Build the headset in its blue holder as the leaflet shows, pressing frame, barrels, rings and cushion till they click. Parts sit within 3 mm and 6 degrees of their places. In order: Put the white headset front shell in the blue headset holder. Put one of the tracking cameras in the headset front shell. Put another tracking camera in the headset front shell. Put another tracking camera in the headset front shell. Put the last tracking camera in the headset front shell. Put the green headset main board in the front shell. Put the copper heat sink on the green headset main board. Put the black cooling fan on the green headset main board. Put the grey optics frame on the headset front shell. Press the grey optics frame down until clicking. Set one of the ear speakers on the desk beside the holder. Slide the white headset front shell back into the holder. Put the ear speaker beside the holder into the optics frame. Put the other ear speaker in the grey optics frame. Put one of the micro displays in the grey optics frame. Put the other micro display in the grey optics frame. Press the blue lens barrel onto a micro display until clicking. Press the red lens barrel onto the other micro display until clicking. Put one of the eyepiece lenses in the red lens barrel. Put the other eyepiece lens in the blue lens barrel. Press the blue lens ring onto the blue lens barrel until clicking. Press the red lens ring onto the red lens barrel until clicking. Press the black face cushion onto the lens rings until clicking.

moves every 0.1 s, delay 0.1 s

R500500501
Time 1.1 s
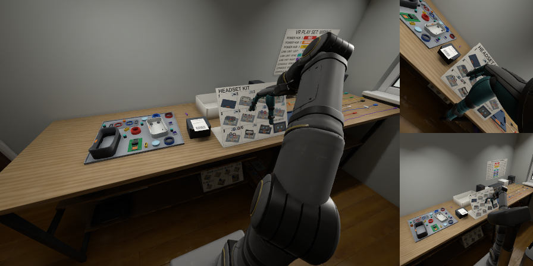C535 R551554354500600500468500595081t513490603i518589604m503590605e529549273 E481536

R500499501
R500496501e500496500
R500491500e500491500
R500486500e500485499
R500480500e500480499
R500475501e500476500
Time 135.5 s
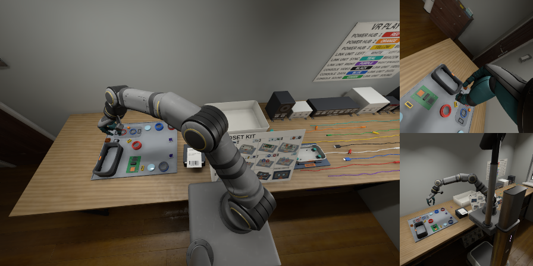C554 R409619335501600500400501497012t513522605i513556605m506537562e502562299 E495555

R486537478
R486560477
R491574485500499500500
R497582493
R500586498
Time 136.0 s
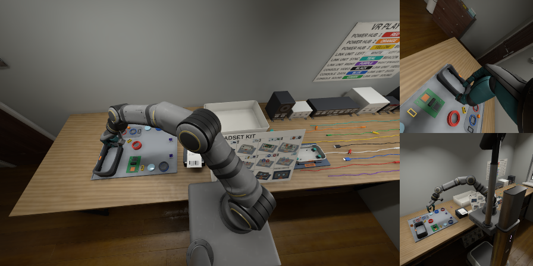C554 R405637329500600499400500495012t513522605i513556605m506537562e498565300 E495555

R501587499
R501585499
R501573500
R501557500
R502538500
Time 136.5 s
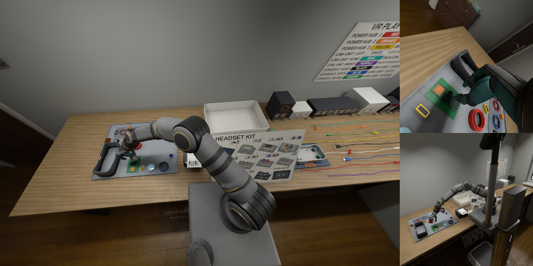C554 R404669328501600499400501495012t513522605i513556605m506537562e493579307 E495555

R502523500
hold
hold
R500501500
hold
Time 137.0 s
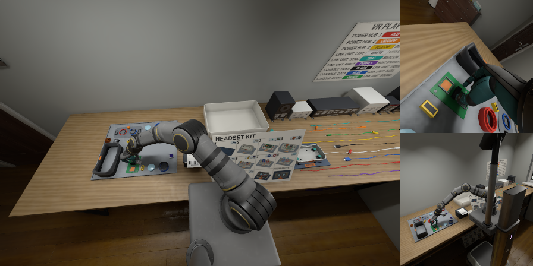C554 R405677328500600499400500495012t513522605i513556605m506537562e491586309 E495555

hold
hold
Rt500497500i500504500
R501500500t500491500i500509500
Rt500490500i500510500
R501502500
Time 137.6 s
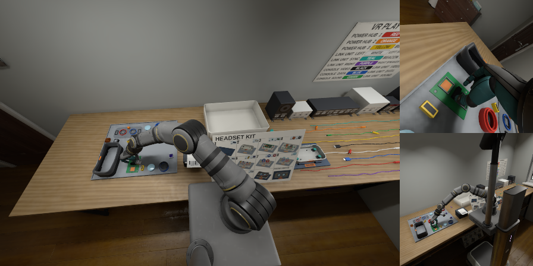C554 R404677328500600499400500495020t513517605i513562605m505537562e491586309 E495555

R501505501
R501509501501500501500t500499500
R500512501
R500513500
R500509500
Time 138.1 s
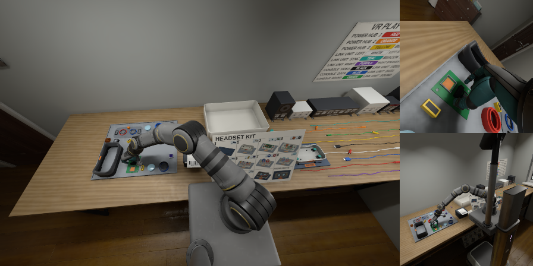C554 R404680328500600500400500495027t513512605i513567605m505537562e491588310 E495555

R501506500
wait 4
R501499500
hold
R501498500
hold
hold
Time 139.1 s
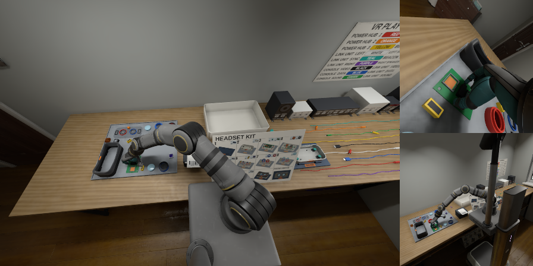C554 R404682328500600500400500495027t513512605i513567605m505537562e490590310 E495555

hold
Rt500503500i500498500
Rt500505500i500495500
Rt500505500
Rt500505500i500496500
Rt500505500i500496500
Rt500504500i500496500
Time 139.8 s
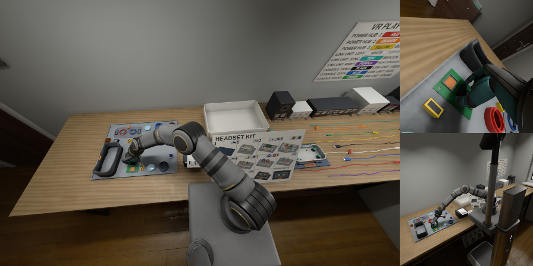C554 R404682328500600500400500495020t513517605i513562605m505537562e490589310 E495555

Rt500505500i500496500
Rt500503499i500498500
Rt500509498i501492499m500500498
Rt501515496i502486497m500500497
Rt501516496i502485496
Rt501517495i502483495m500500497
hold
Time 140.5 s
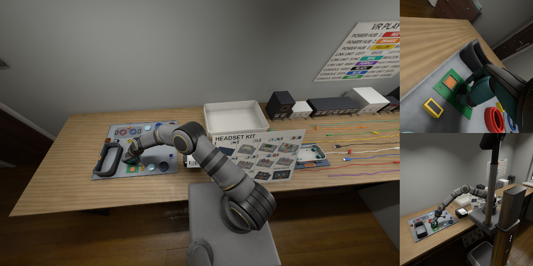C554 R404682328499600500400499495014t513521604i513559605m506537560e490589310 E495555

Rm500500497
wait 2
R501493501m500500498
R501483500
R501460500
R501438500m500500498e508460485
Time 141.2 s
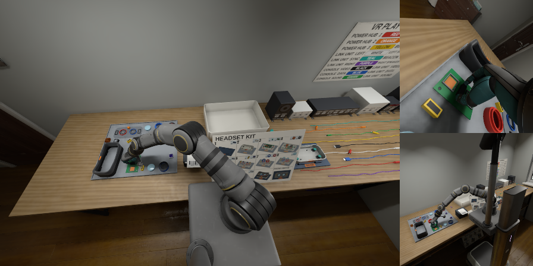C554 R404681328499600500400499495014t513522604i513558605m506537555e491588310 E495555

R501421500
R501413500
R501410500
R503410502
R511416511500501499500
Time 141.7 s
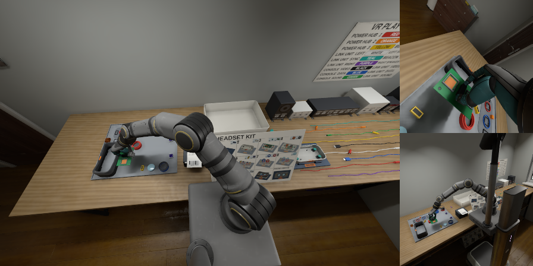C554 R404653328499600501400499495014t513522604i513558605m506537553e495572304 E495555

R522425523500503500500
R536446540500506500500
R548468553499509500500
R555485562499512500500
R559494566500513500500
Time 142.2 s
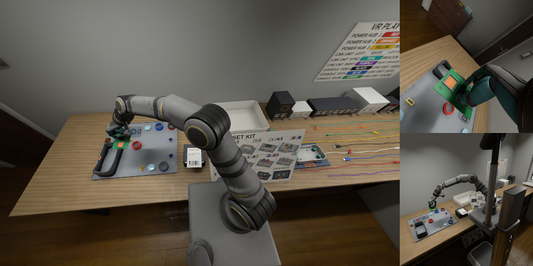C554 R413627338499600501400499500014t513522604i513558605m506537553e504561300 E495555

R560498567500513499500
R561499567500513499500
R560499568500513500500
R561499568500514500500
R563499565500514500500
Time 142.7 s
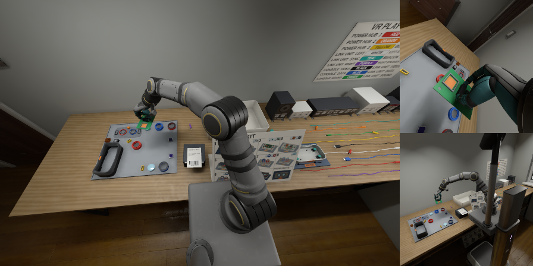C554 R436626364500600500402500518014t513522604i513558605m506537553e514560306 E495555

R567500560500514500500
R573500553500513500500
R578500545500513500500
R582499537500513500500e526495502
R584499532500513499500
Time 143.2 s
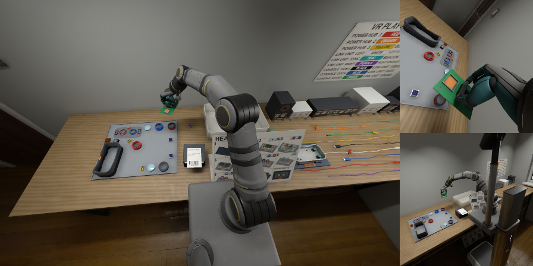C554 R462626386499600500406499535014t513522604i513558605m506537553e523562312 E495555

R585499529500513499500
R586499528500513500500
R586499527500513500500
R587499527500514500500
R587500526500514499500
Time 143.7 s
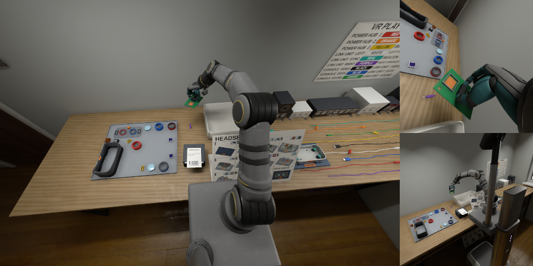C554 R494625398500600500414500551014t513522604i513558605m506537553e533561312 E495555

R587500523500513500500
R588500516500513500500
R589500507500513500500
R589500496500513499500
R589499488500513499500
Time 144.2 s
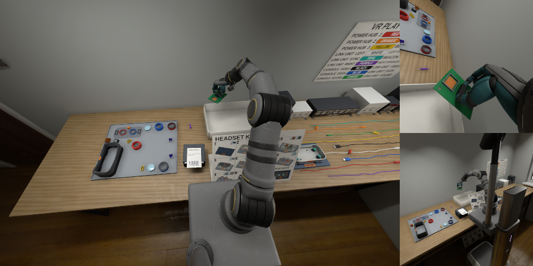C554 R528626406500600500425500566014t513522604i513558605m506537553e544564314 E495555

R588499483500514500500
R588499481500514500500
R588499481500514500500
R588500480500513500500
R588500480500513500500
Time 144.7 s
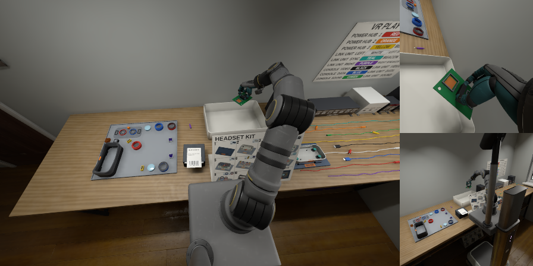C554 R562625400500600500438500578014t513522604i513558605m506537553e555563309 E495555

R587500478500513500500t502516496m500501499
R585500473500513499500
R582501466500513499500
R577502457500514500500
R573502449500514500500
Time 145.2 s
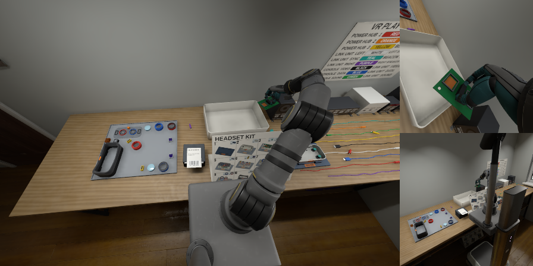C554 R596626390500600500452500588014t513521605i513558605m506538552e566566306 E495555

R569502443500514500500
R566503440499514500500
R565503439499514500500
R565503439499514500500
R565503439500514500500
